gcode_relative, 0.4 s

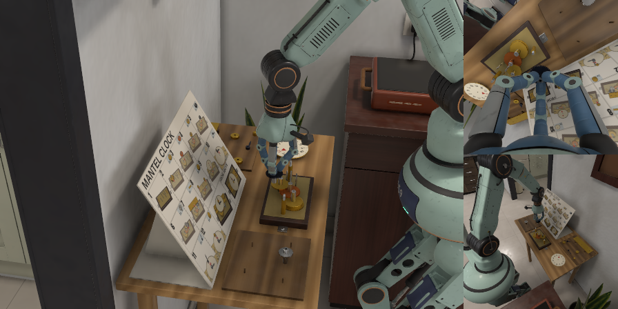R 420 71 962, 1 1 -100, 98 22 2, 6, tips 0 -12 145, 9 5 146, -10 6 146. Base. Camera 597 1303 1816, -5 -83 -55, -100 6 0

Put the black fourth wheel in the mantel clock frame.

G91 G1 X-36.1 Y-82.4 Z-3.3 A0.0 B0.1 C1.5 S0.0
